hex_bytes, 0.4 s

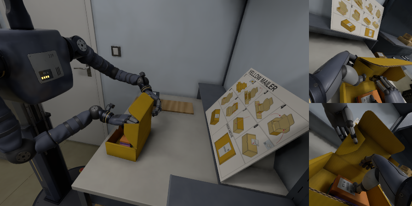R -78 480 593, 64 75 -18, 72 -66 -21, 61, tips 16 9 121, 21 85 126, 4 86 125, -13 85 122, -27 88 109. L -8 399 656, -26 50 -83, -96 -4 28, 26, tips 15 -28 124, 21 -67 125, 4 -70 124, -13 -66 122, -27 -68 109. Base. Camera 564, 2 47 88, 100 -4 0

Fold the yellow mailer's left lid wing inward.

8008008008008008003B47F18047F780080080080080080080080080080080080080A7F97FC800800800D188057C87F37FF81F7FA80181C80080080C80080080D800800800800
